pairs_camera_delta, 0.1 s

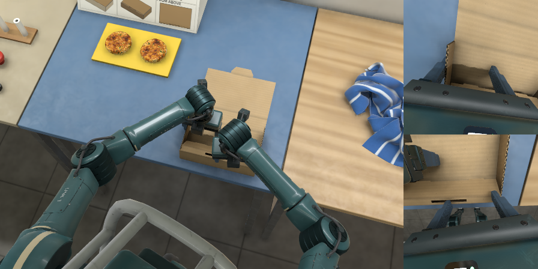R 89 67 1199, 6 31 95, 100 5 -8, 83. L 0 -13 1283, 2 35 94, 96 25 -11, 83. Base. Camera 1184, -3 -40 -91

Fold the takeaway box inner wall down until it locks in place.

R: position x=+0 y=+9 z=+10 rotation rx=-1.5 ry=+0.2 rz=+0.2 grip=+1 | L: position x=-1 y=+9 z=+10 rotation rx=-0.4 ry=-1.5 rz=+1.2 grip=+1 | base forward=+0 left=+0 turn_left=+0.0
